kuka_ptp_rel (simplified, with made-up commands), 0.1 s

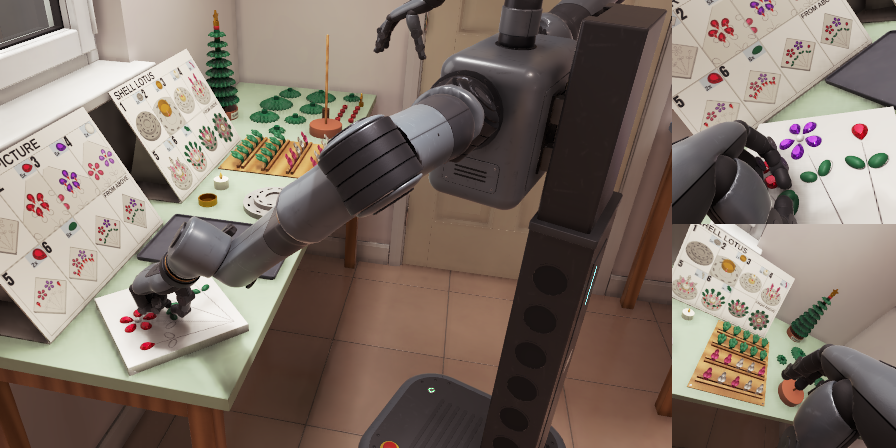R joints 69 131 -55 129 -71 56 -155, 419 -298 1096, 0 1 -100, 100 0 0, 96, tips 17 -13 122, 29 106 123, 6 107 125, -18 107 121. L joints -54 97 8 113 31 -13 77, 430 489 791, 4 -14 -99, -97 -23 -1, 0, tips 17 -33 108, 25 -54 109, 6 -44 70, -13 -41 62. Torso joints 600. Camera -252 1021 1455, 46 -73 -50, -83 -55 3

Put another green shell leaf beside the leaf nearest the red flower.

L: PTP_REL {A1 -2.09, A2 -0.24, A3 1.76, A4 -0.21, A5 0.56, A6 0.65, A7 -0.83}
